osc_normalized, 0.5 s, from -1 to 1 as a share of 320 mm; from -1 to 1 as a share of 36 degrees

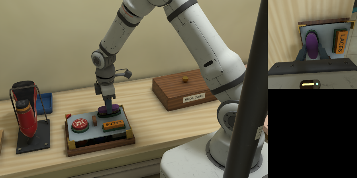R 513 225 93, 0 0 -100, -98 21 0, 35. Base. Camera -360 538 769, 75 -37 -54, -46 -89 -2

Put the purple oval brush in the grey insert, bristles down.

[-0.003, 0.000, -0.028, 0.000, 0.000, 0.000, 0.42, 0.000, 0.000, 0.000]
